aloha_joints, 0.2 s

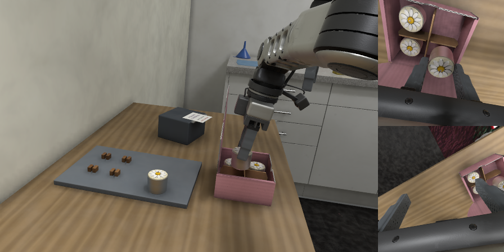R joints 115 34 -90 105 -67 98 -108, 389 -108 243, 0 0 -100, 0 100 0, 110. L joints 106 22 -109 94 -85 76 -94, 484 74 106, 17 5 -98, -27 96 0, 43. Torso joints 365. Base. Camera 348 676 374, 38 -86 -35, -90 -43 7
[1.856, 0.387, -1.900, 1.636, -1.492, 1.324, -1.646, 0.39, 2.000, 0.598, -1.576, 1.830, -1.165, 1.704, -1.883, 1.00, 0.365, 0.000, 0.000, 0.000]

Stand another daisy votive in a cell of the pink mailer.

[1.809, 0.378, -1.921, 1.593, -1.527, 1.290, -1.668, 0.37, 2.000, 0.598, -1.576, 1.831, -1.165, 1.704, -1.882, 1.00, 0.365, 0.000, 0.000, 0.000]
